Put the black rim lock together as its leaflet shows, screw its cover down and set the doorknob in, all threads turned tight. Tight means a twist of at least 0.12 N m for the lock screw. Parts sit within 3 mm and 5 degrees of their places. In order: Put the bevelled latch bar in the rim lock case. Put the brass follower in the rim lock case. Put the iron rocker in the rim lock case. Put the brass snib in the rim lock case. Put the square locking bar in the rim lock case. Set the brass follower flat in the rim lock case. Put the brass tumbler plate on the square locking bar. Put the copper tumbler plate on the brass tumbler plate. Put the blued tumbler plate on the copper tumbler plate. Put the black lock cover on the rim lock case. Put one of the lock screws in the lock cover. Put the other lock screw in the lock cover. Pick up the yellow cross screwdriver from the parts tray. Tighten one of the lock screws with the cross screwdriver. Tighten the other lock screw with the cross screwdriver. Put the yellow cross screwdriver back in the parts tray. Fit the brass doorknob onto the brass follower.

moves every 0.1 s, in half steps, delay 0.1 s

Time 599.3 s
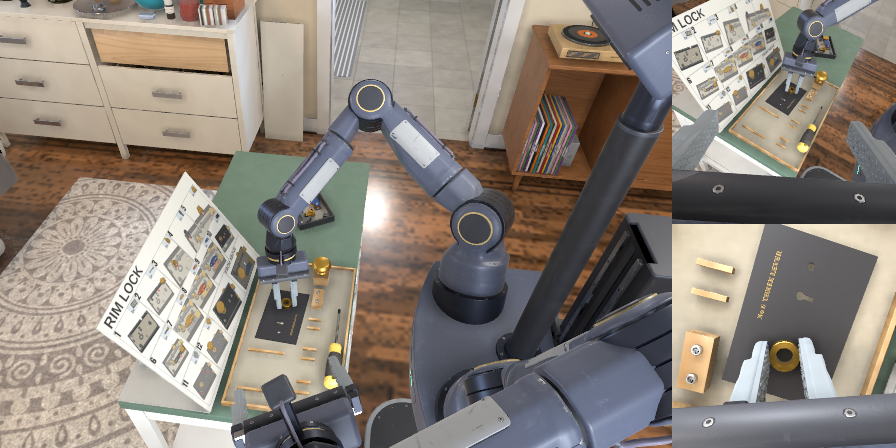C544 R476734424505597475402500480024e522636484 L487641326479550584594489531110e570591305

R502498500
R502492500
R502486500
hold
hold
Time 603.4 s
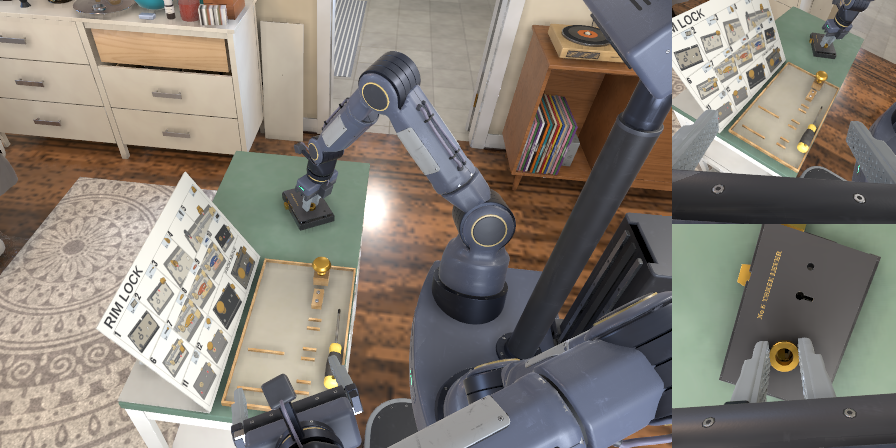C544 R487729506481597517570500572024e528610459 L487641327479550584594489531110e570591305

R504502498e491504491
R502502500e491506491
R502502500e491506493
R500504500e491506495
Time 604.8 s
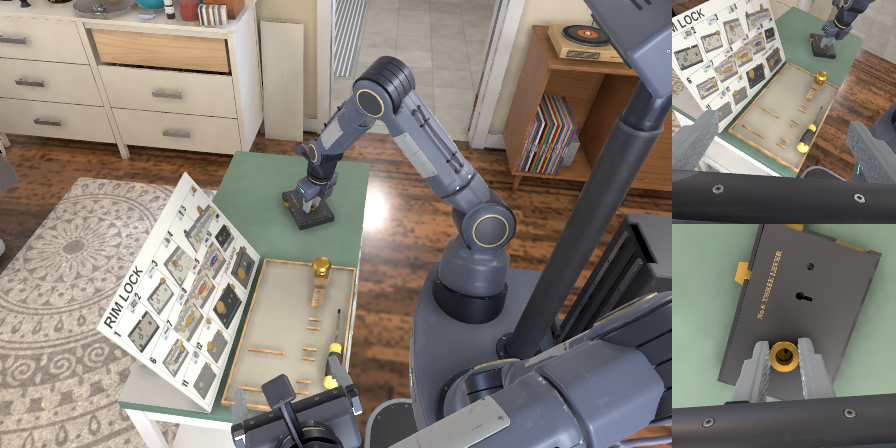C544 R488730506482597518571500571024e525611456 L487641327479550584594489531110e570591305

R500498498
hold
R504498500e493504491
Re490506487
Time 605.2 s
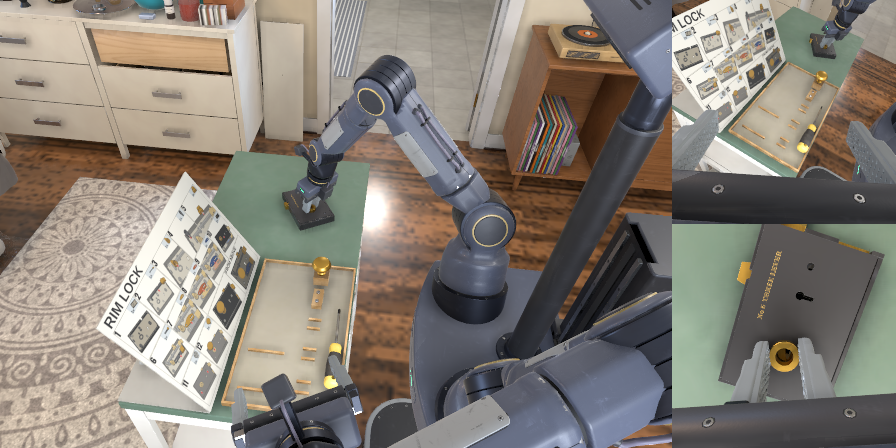C544 R487730506481596518570500572024e526611457 L487641327479550584594489531110e570591305

R504498500
R502496502502502500500
Re491504491
hold
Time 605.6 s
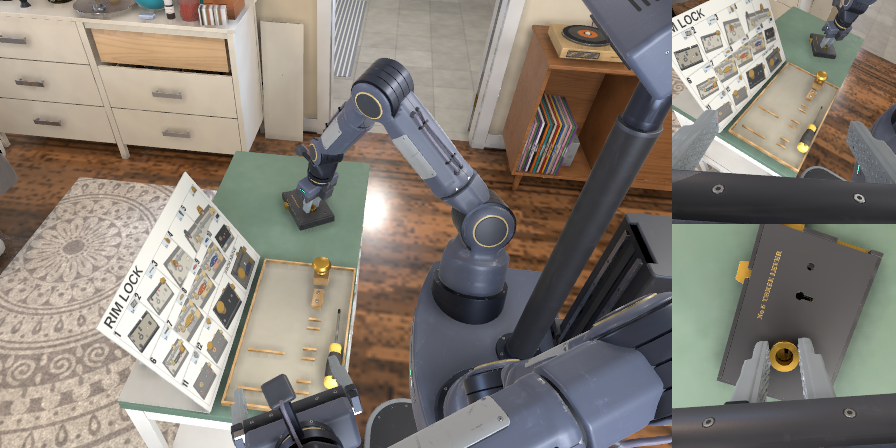C544 R488730506481597518570500571024e524611455 L487641327479550584594489531110e570591305

R502498502e489506489
R500498500e488508487
Re493506491
hold
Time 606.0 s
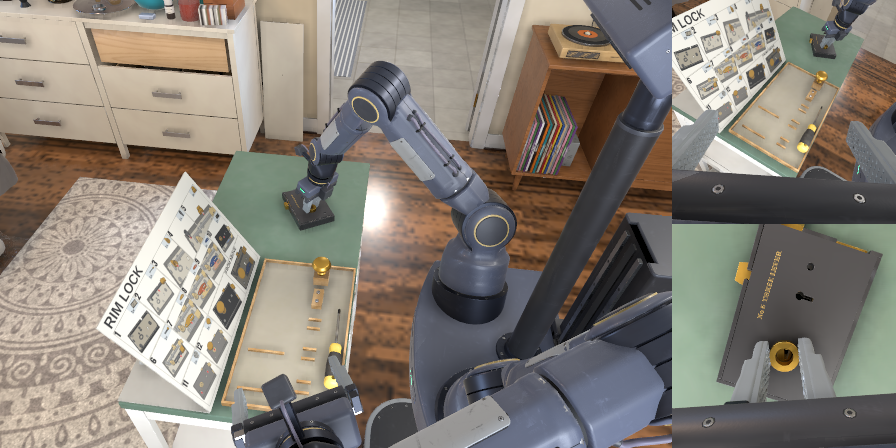C544 R488731506481596518570500571024e523612453 L487641327479550584594489531110e570591305

R502498500
R502498500500498500500
R502496500500500500500
R502496500500502502500
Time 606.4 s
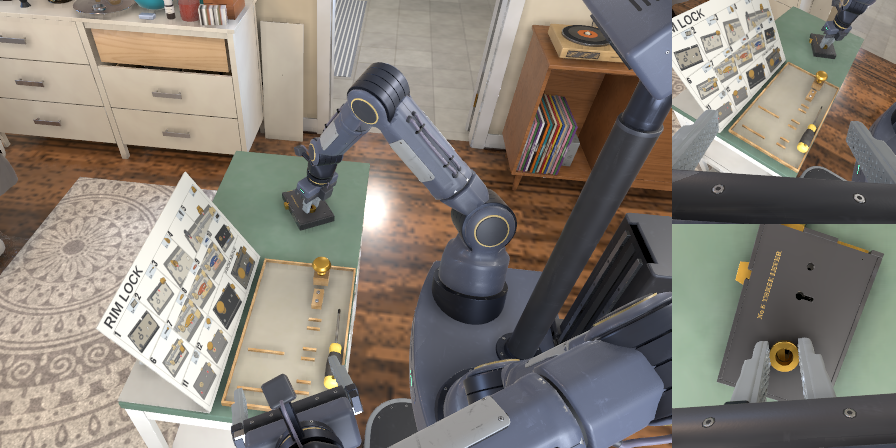C544 R488731506482597518570500571024e522613453 L487641327479550584594489531110e570591305

hold
hold
R502498500
R502500500
hold
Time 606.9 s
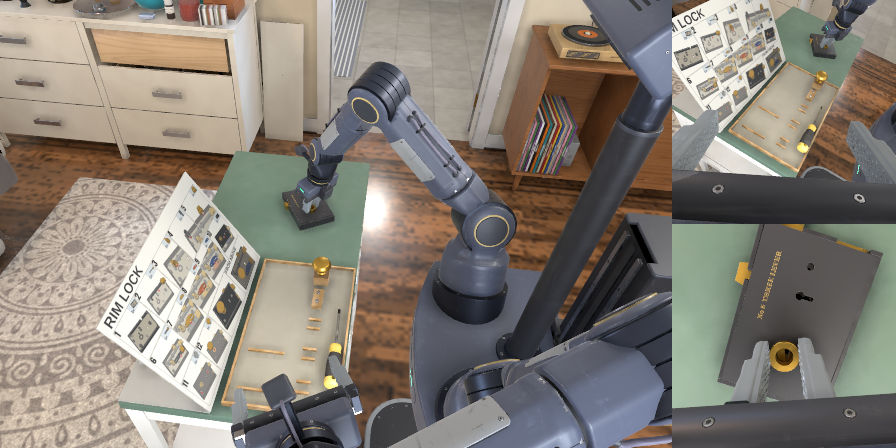C544 R488731506481596518571500571024e523612453 L487641327479550584594489531110e570591305

R502502500
hold
hold
R502498500
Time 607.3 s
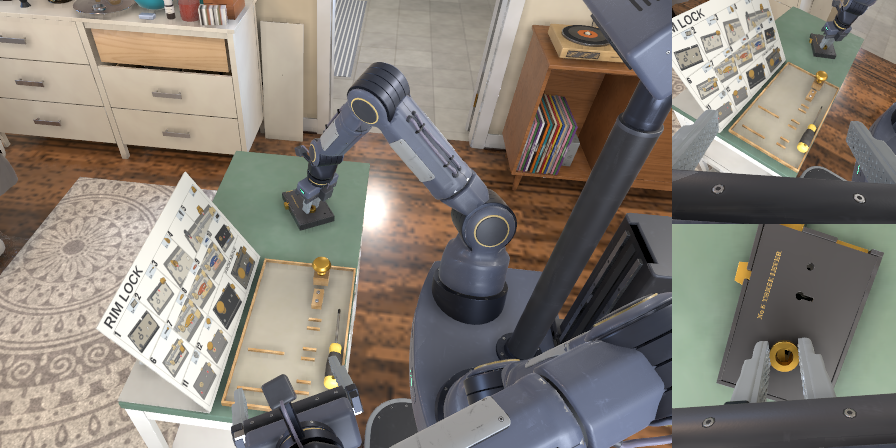C544 R488731506481596519571500571024e522613453 L487641326479550584594489531110e570591305

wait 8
R502498500500500500510
R502498500500500500506
hold
hold
R502492500
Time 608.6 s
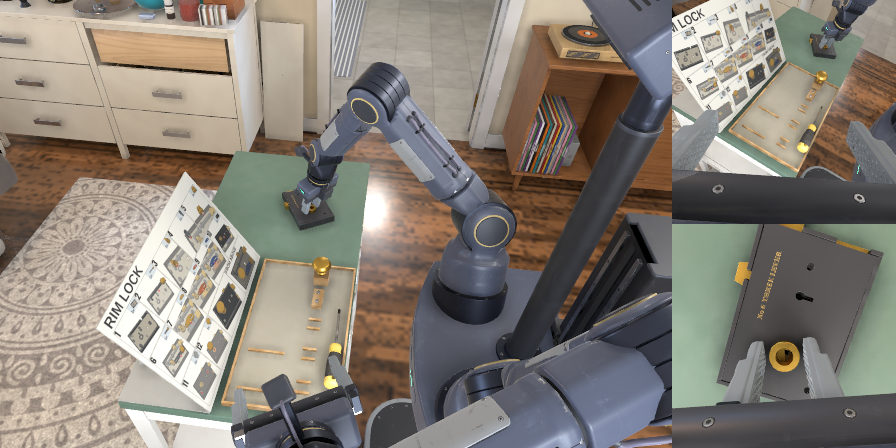C544 R488731506481596519571500571034e522613453 L487641327479550584594489531110e570591305

R502476500500498500500
R502456486500490496500
R505442457501474492500
R507436423503454488500
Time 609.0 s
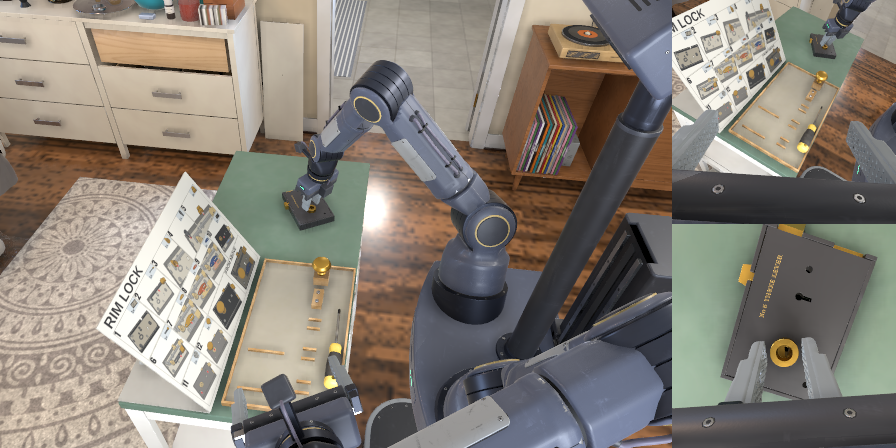C544 R488727505481597518569500573030e524610451 L487641327479550584594489531110e570591305

R510444392504436483500
R512456370504424479489
R515468361502418478500
R515478365500418480500
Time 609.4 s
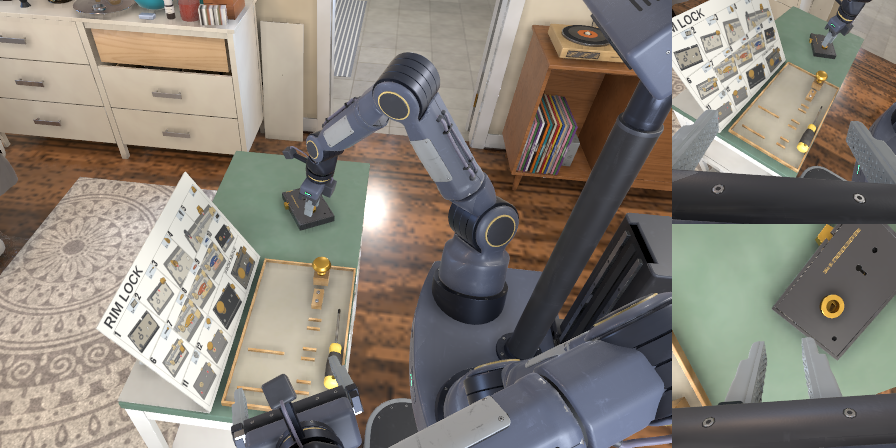C544 R489715484485598514533492594030e534600437 L487641327479550584594489531110e570591305

R513486362498416482500
R512492360498416484500
R512500360496416484500e526488477
R513510364494418487500
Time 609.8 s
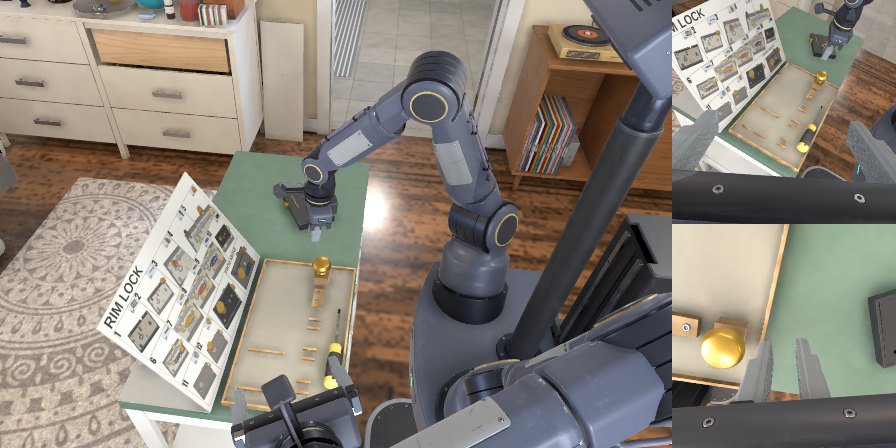C544 R491712456492599507473491596019e542595427 L487641326479550584594489531110e570591305

R513524368492418487500
R512540388493430491500
R507556433495460494500
R505558473496484498500
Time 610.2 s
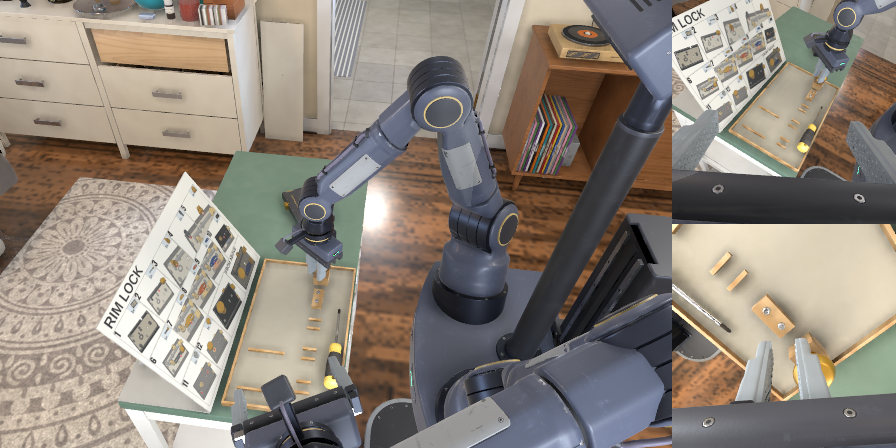C544 R494717429499600502425498566019e542596423 L487641326479550584594489531110e570591305

R504546496
R502526502
R502510502
hold
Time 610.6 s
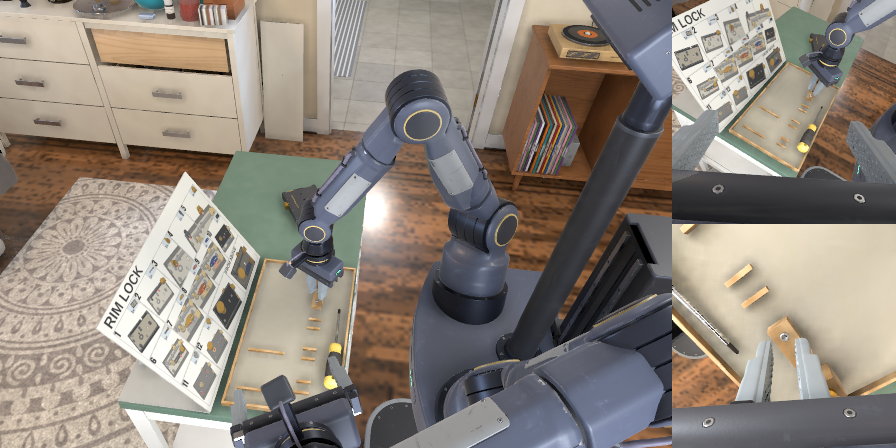C544 R494726426500600500421500561019e534601422 L487641326479550584594489531110e570591305

hold
hold
R500510502
R500520500
R502526500
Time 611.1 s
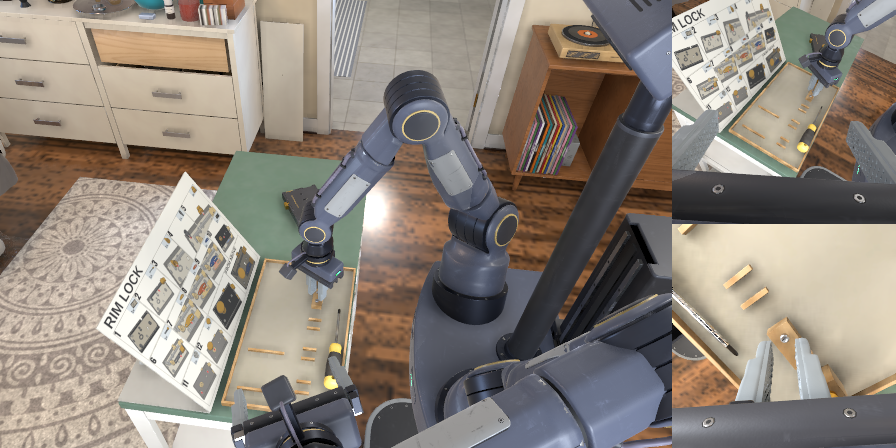C544 R494727426500600500421500561019e534601422 L487641326479550584594489531110e570591305

R502522500
R502514502
R502508502
R502504502
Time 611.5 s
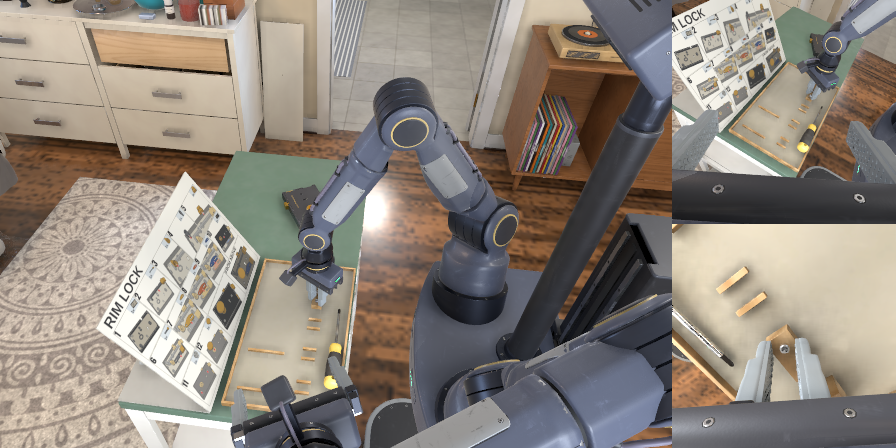C544 R494732426500600500421500561019e530604422 L487641326479550584594489531110e570591305

hold
hold
R502498500500500500481
hold
hold
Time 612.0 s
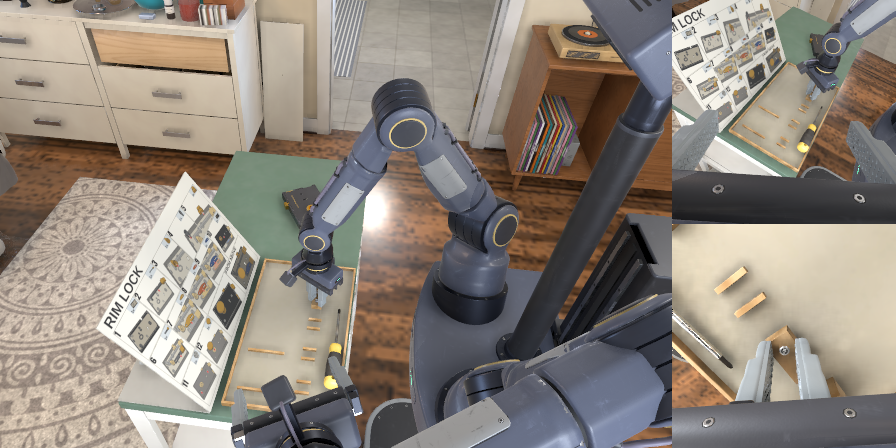C544 R494733426500600500421500561019e529604422 L487641326479550584594489531110e570591305

hold
hold
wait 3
R502490502
R502476502
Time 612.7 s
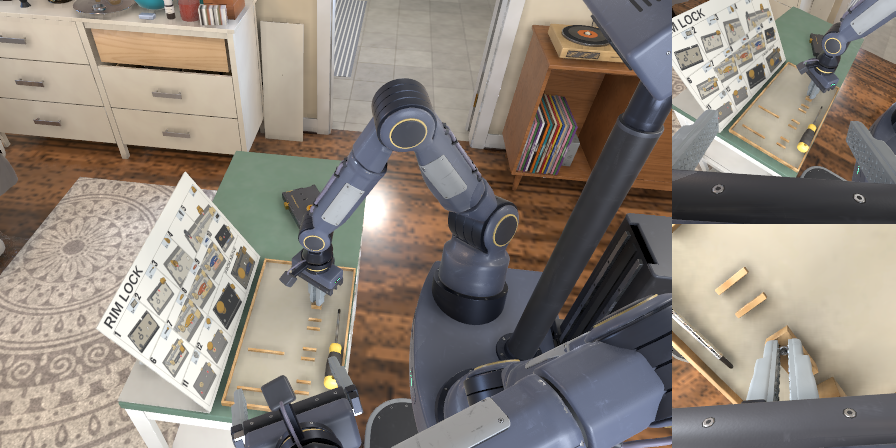C544 R494732426500600500421500561007e529604421 L487641326479550584594489531110e570591305

R502454502
R501434506500494500500
R501422528500468500500
R504422556500440500500
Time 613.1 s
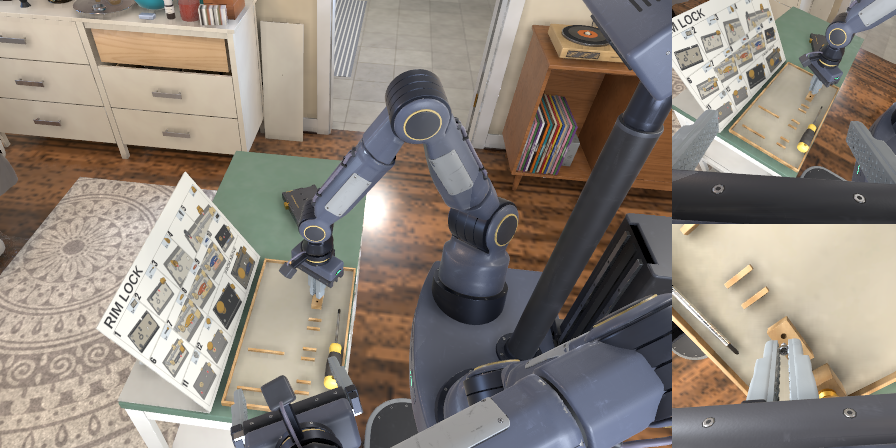C544 R494724426500600500420500560007e536599422 L487641326479550584594489531110e570591305

R505444582500414500500
R507466594500398500500
R505484598502392500500
R505492598502390500500
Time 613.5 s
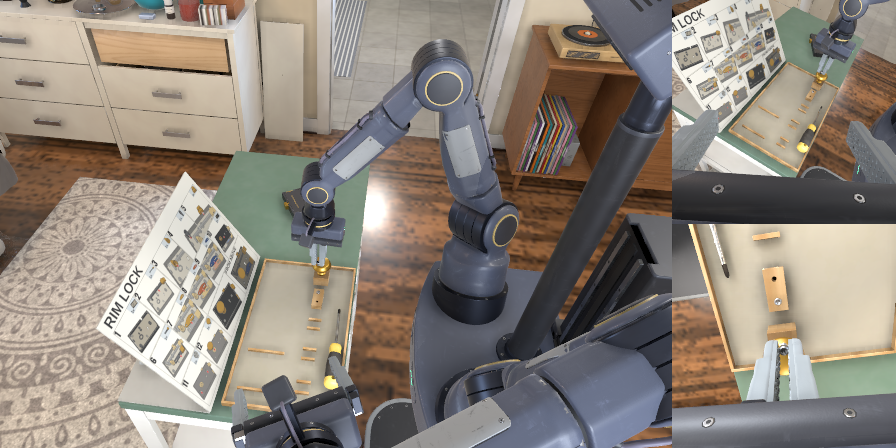C544 R494712440500600499400500508007e546594439 L487641326479550584594489531110e570591305

R507498598502390500500
R507502598500390500500
R507506600500388500500
R505510600500388500500
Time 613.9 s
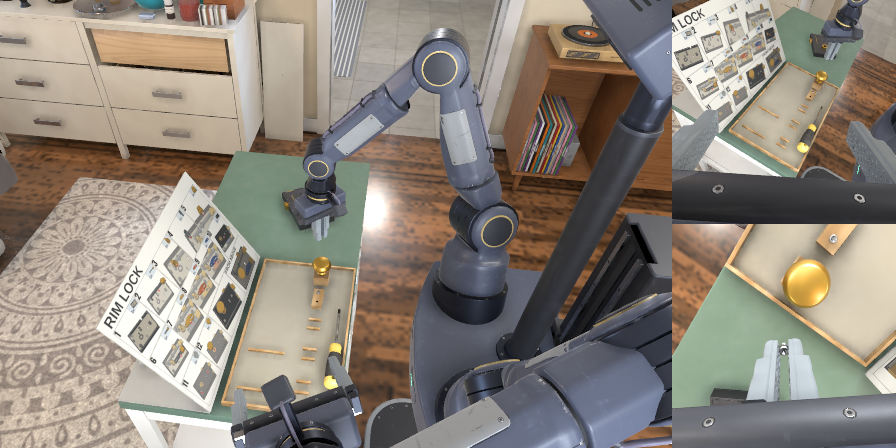C544 R495711461500600500423500436007e549595454 L487641326479550584594489531110e570591305

R505514600500388500500
R505518598500388500500
R507524598500388500500
R507532598502390502500
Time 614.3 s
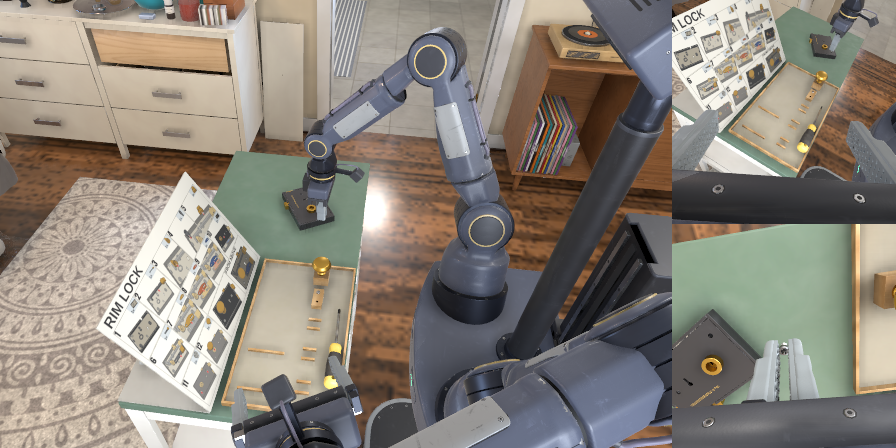C544 R496714481500600499490500400007e549600466 L487641327479550584594489531110e570591305

R506538586502404502500
R504542568500422500500
R503540542500450500500
R502536520500474502500
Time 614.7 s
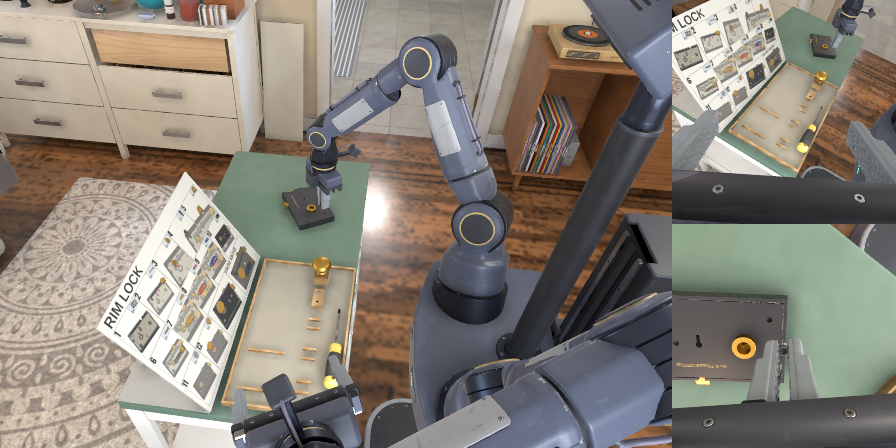C544 R497722499500600500555500417007e547607477 L487641327479550584594489531110e570591305

R503526506
R502516500
R502506500
hold
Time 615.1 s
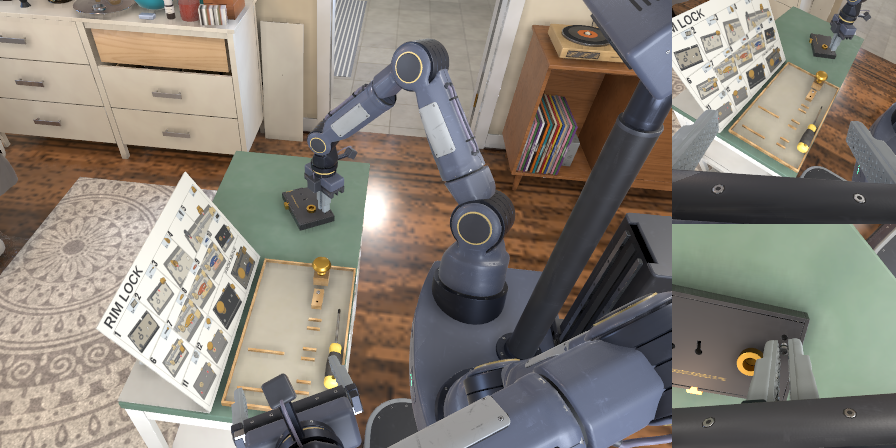C544 R497728501500600500565500424007e545611480 L487641327479550584594489531110e570591305

hold
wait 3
R502498498
hold
hold
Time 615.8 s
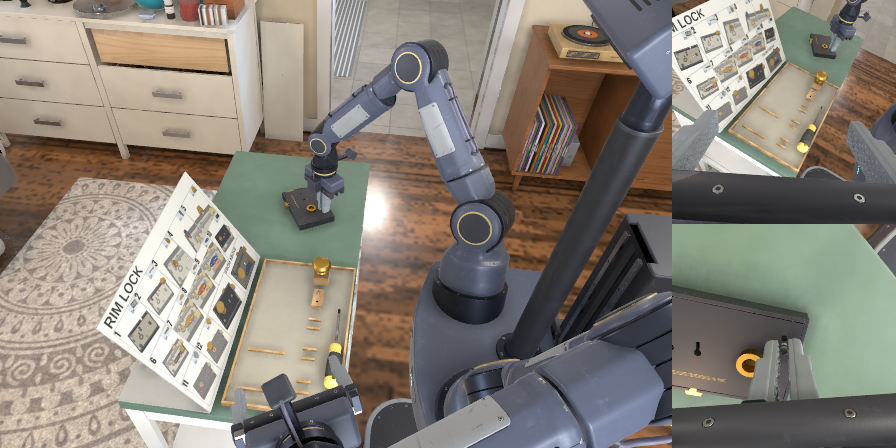C544 R497728501500600500565500424007e545611480 L487641327479550584594489531110e570591305

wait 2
R504498502
R504502502
R504506502
R502508500
R502506500
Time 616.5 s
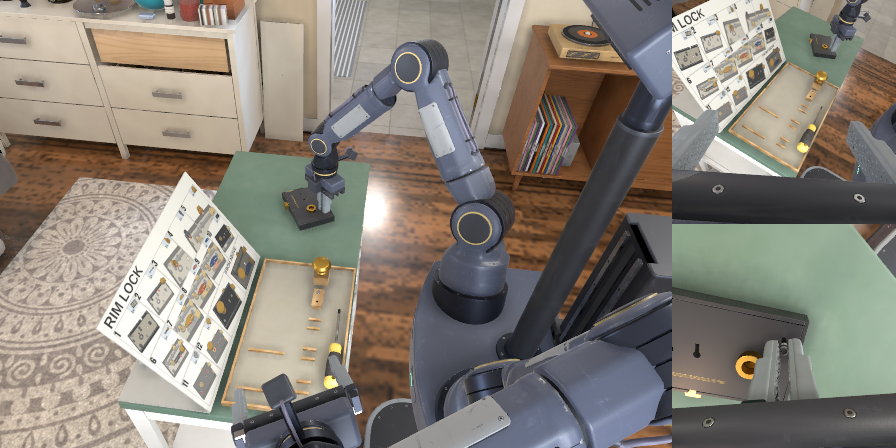C544 R498729501500600500565500424007e545611480 L487641327479550584594489531110e570591305

R502506500
R502508500
R502498500
hold
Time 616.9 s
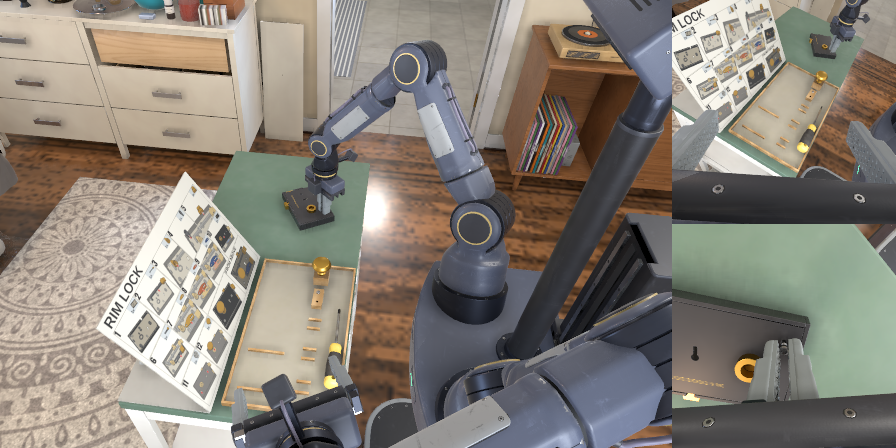C544 R498730502500600500565500424007e544612481 L487641327479550584594489531110e570591305

hold
hold
hold
hold
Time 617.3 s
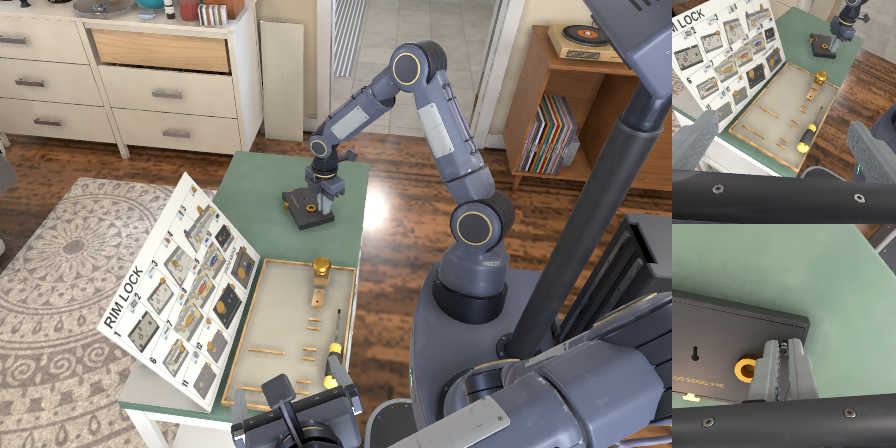C544 R498730502500600500565500424007e544612481 L487641327479550584594489531110e570591305

hold
R504500500
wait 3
R500500500
hold
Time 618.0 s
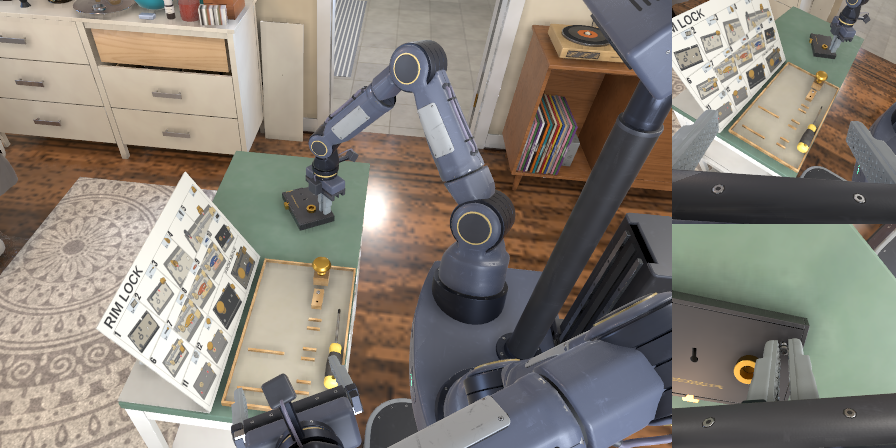C544 R498730502500600500565500424007e544611481 L487641327479550584594489531110e570591305

hold
R500498498500498500500
hold
R502498498
hold
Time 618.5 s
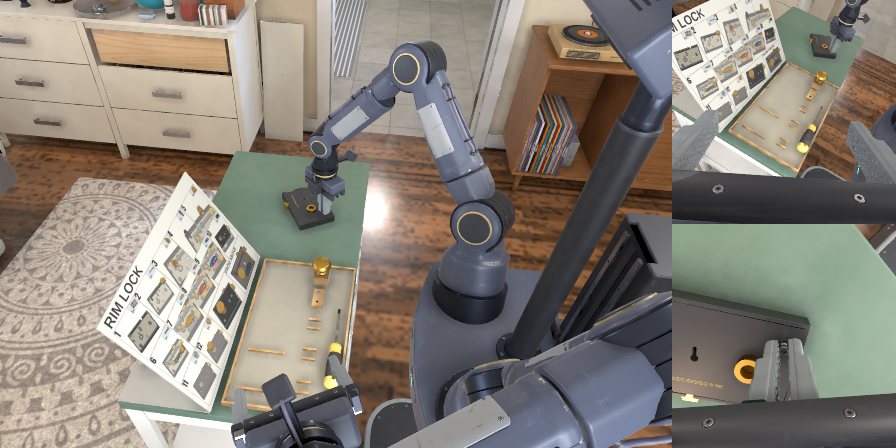C544 R498730502500600500565500424007e544612481 L487641327479550584594489531110e570591305

R504498498
hold
R502500500
hold
hold
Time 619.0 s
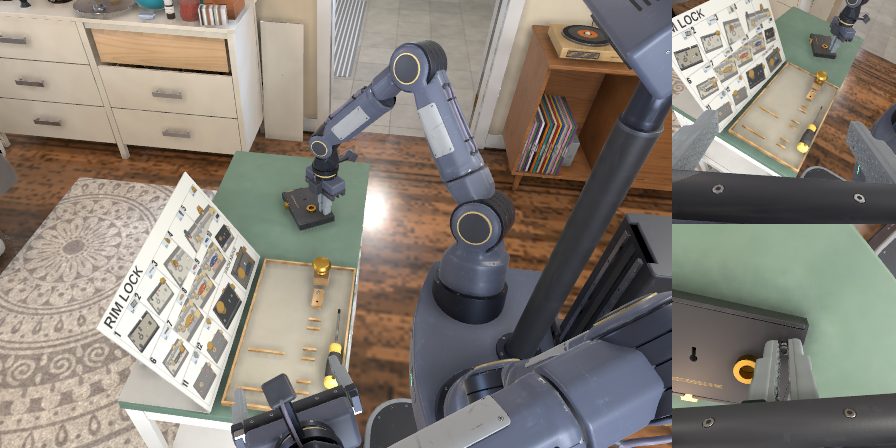C544 R498730501500600500565500424007e544612481 L487641327479550584594489531110e570591305

R502502500
R502506500
R502506500
R502498500
hold
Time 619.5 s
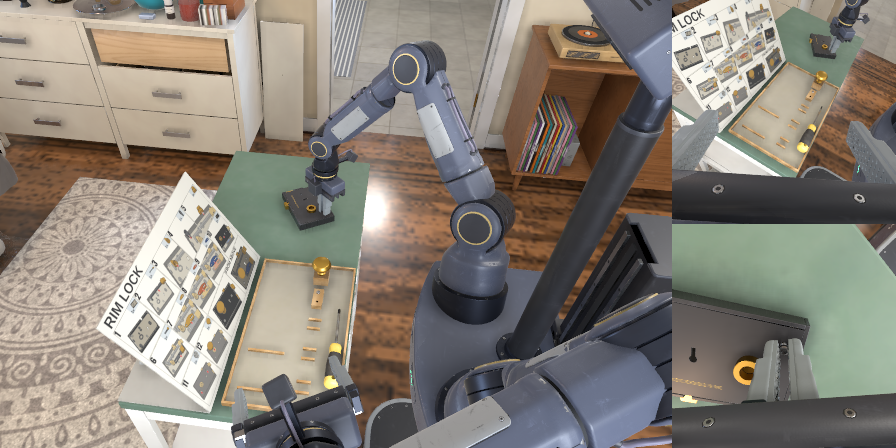C544 R498730501500600500565500424007e544612481 L487641326479550584594489531110e570591305

hold
hold
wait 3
R502500502
hold
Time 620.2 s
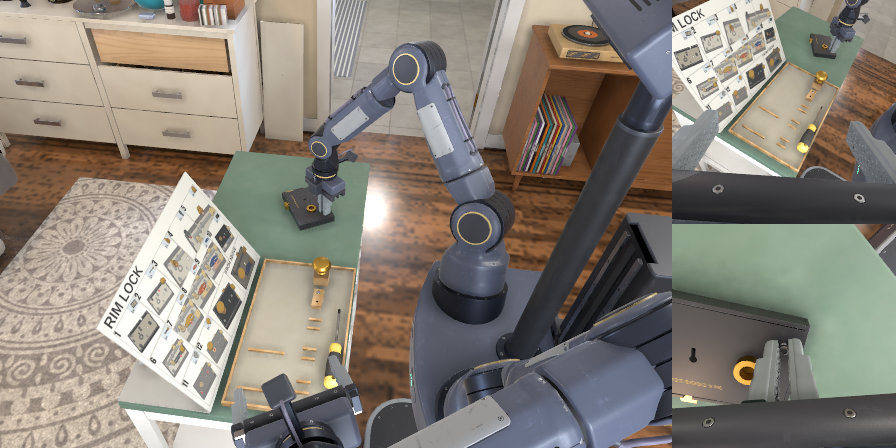C544 R498730502500600500565500424007e544612481 L487641327479550584594489531110e570591305

R504500504
hold
hold
R504500498
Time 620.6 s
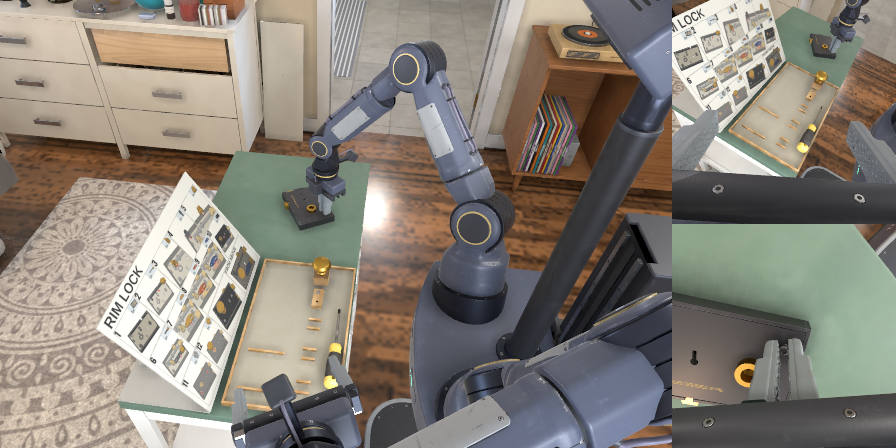C544 R498731502500600500565500424007e544612481 L487641327479550584594489531110e570591305

hold
R502498498
R500498496
R497498494
hold
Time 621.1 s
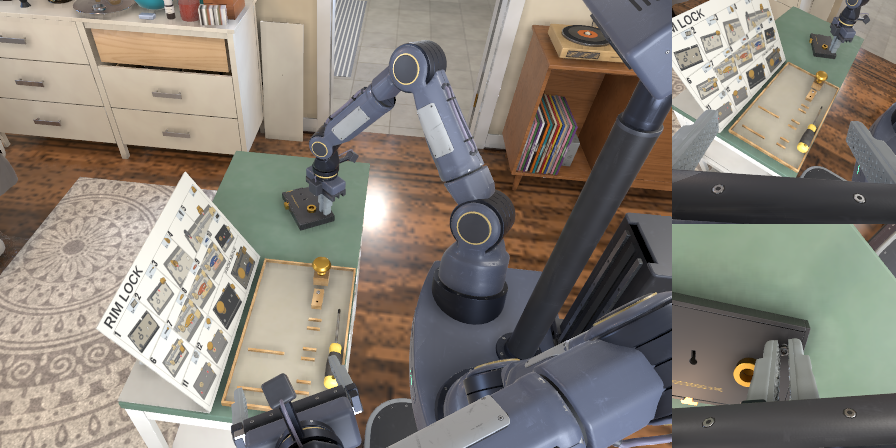C544 R498731502500600500565500424008e544612481 L487641327479550584594489531110e570591305

R495498492500500500500
hold
R496500496
R500500502
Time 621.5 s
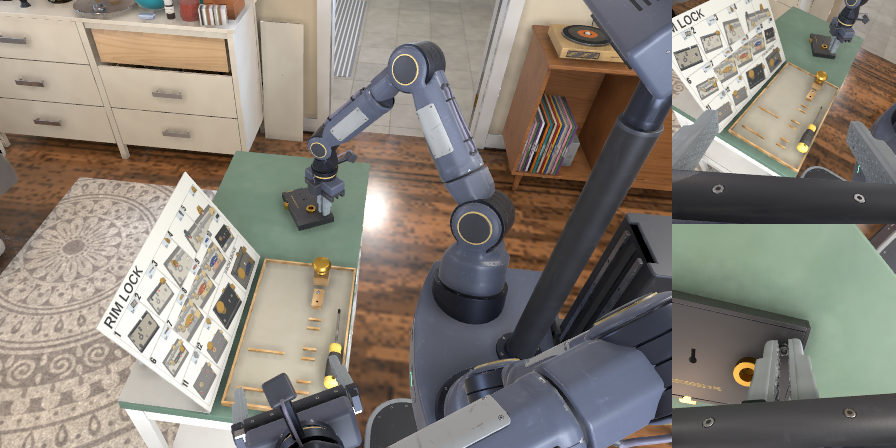C544 R498731501500600500565500424008e543612480 L487641327479550584594489531110e570591305

hold
R502498502
R504498502
hold
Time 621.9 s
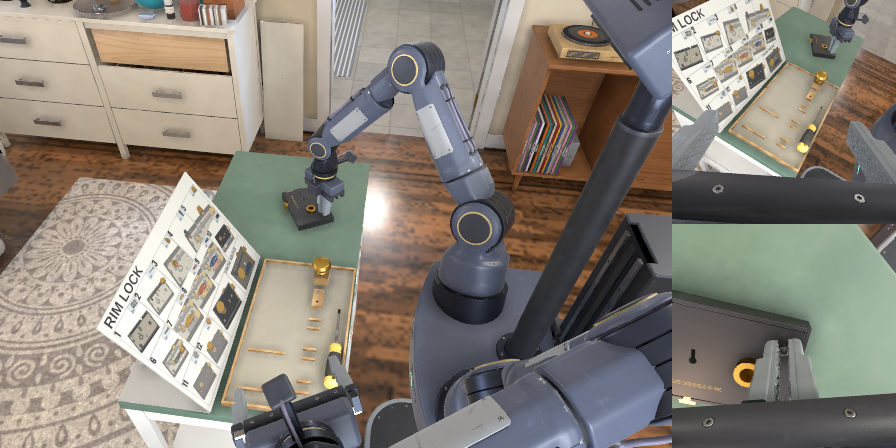C544 R498731501500600500565500424008e543612481 L487641327479550584594489531110e570591305

R502500502
R502502502
R502504502
hold
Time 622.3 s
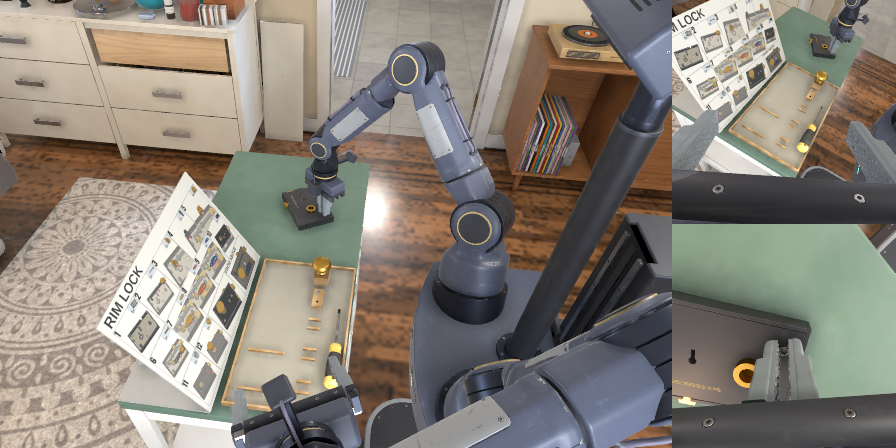C544 R498731501500600500565500424008e544612481 L487641327479550584594489531110e570591305

hold
R502502502500548500500
R502502502500594500500
R502502502502616500500
R502502502502618500500
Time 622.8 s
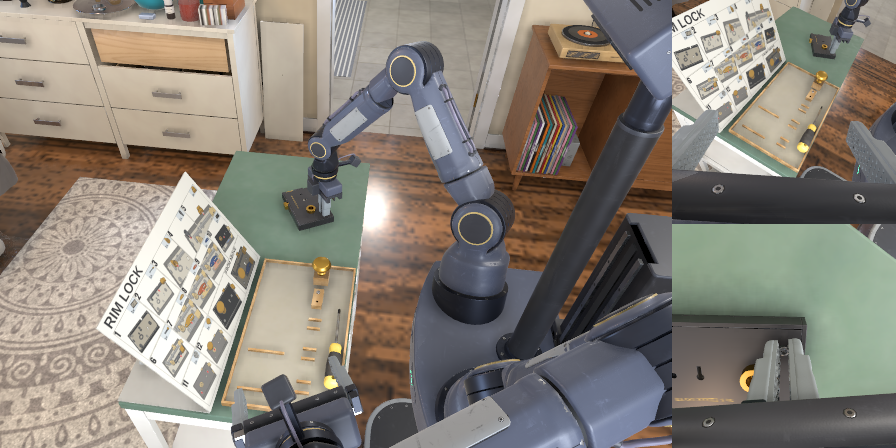C544 R498731501500600499539500408008e542612479 L487641326479550584594489531110e570591305

R502502502500622500500
R502502502500618500500
R502502502500620500500
R502502502500622500500
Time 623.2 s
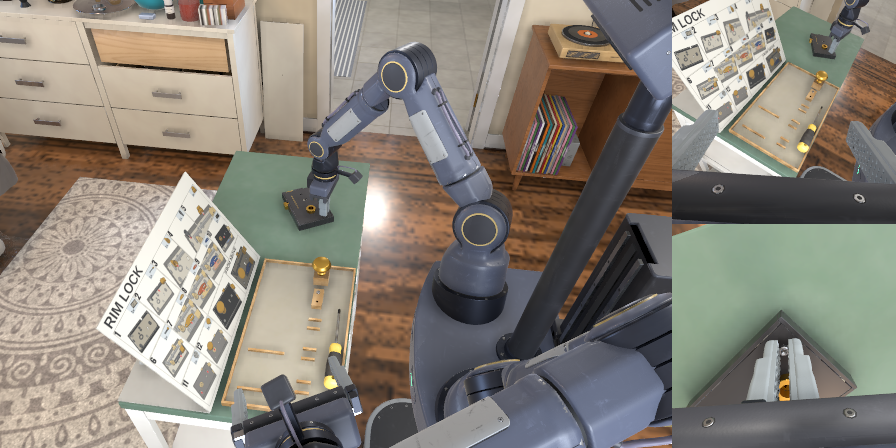C544 R498731501500600499459499409008e537611474 L487641326479550584594489531110e570591305

R502502504500620500500
R502502504502618498500
R504502504502620498500
R504502504502620500500
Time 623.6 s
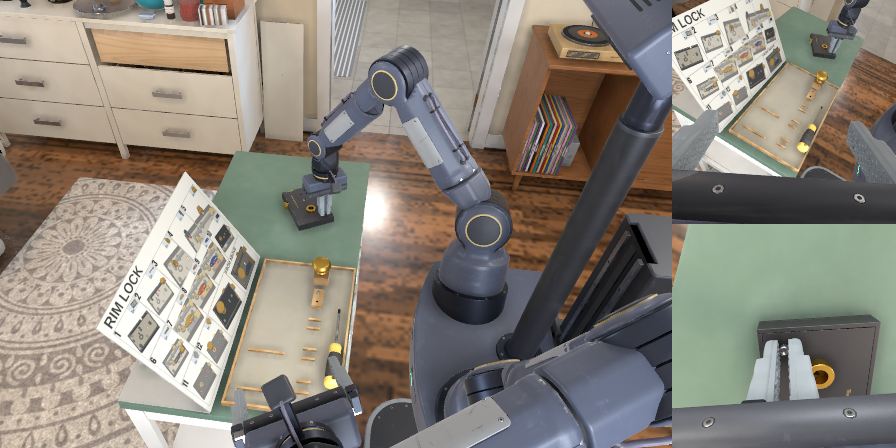C544 R498731501500600499405500470007e532611468 L487641326479550584594489531110e570591305

R504502504502618500500
R504502504500612500500
R504502504500574500500
R504502502502530500500
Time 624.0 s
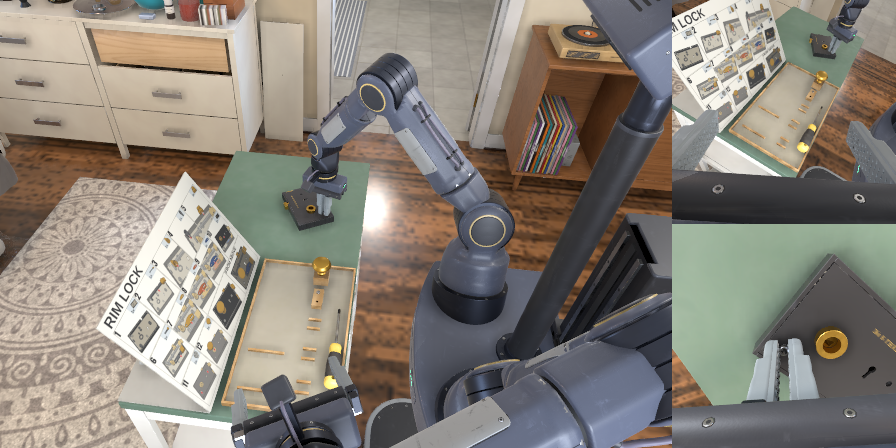C544 R498731501499600499413500550007e527612461 L487641326479550584594489531110e570591305

hold
hold
R502500500500500500500
hold
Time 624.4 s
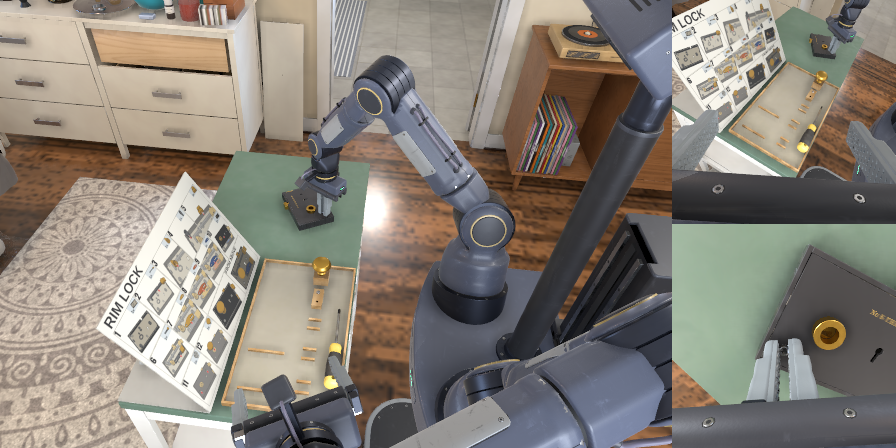C544 R498731501499600500421499561007e526612460 L487641326479550584594489531110e570591305

hold
hold
R502500500500500500510
R502500500500500500506
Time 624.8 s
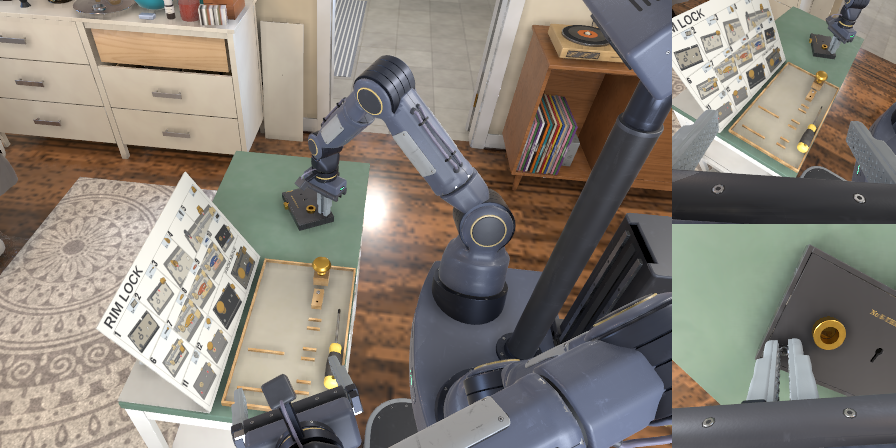C544 R498731501499600500421499561007e526612460 L487641327479550584594489531110e570591305

hold
hold
R502496500
R502486502
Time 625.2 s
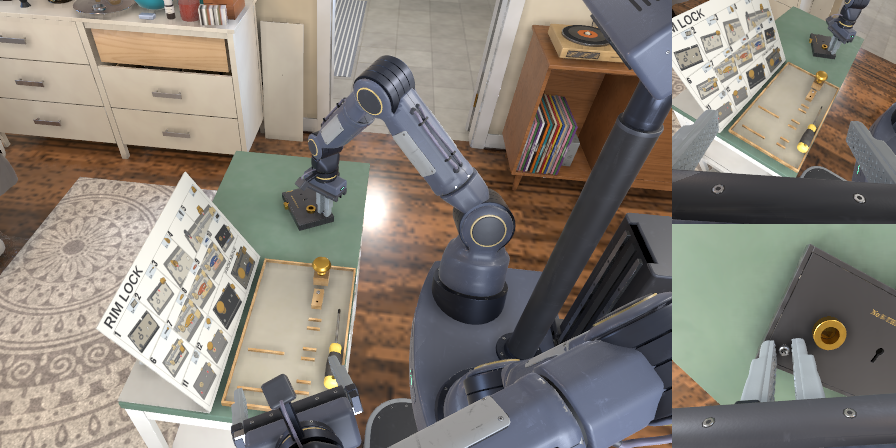C544 R498731501499600500421499561013e526612460 L487641327479550584594489531110e570591305

R504470500
R503446488
R500428468500500498505
R497422440
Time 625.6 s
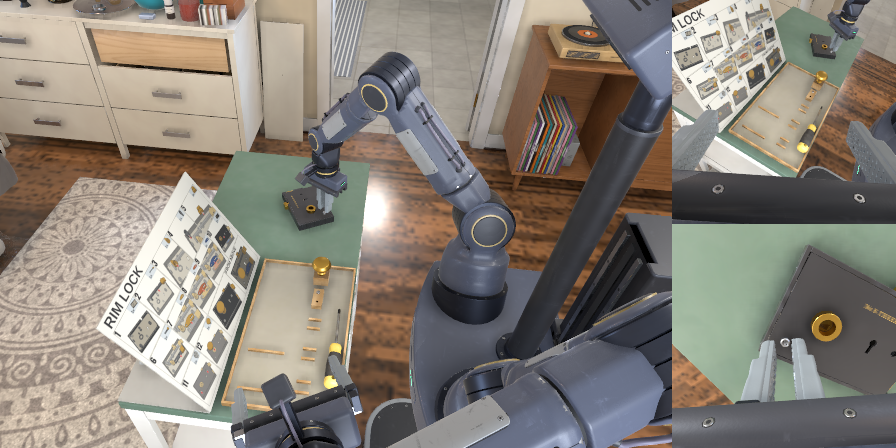C544 R498726501499600500421499561013e529609457 L487641327479550584594489531110e570591305

R496424414
R498432394500500500500
R497446386
R496458378
